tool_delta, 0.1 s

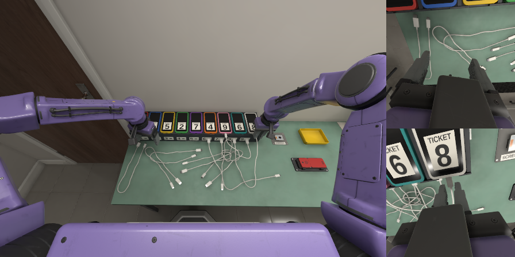R 336 636 400, 0 100 0, 100 0 -2, 18. L -209 581 343, 0 100 0, 97 0 -26, 81. Base. Head 0 55. Camera 1542, 0 82 57, 100 0 0

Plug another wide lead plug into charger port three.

R473499469500500500500 L518553518500500534494
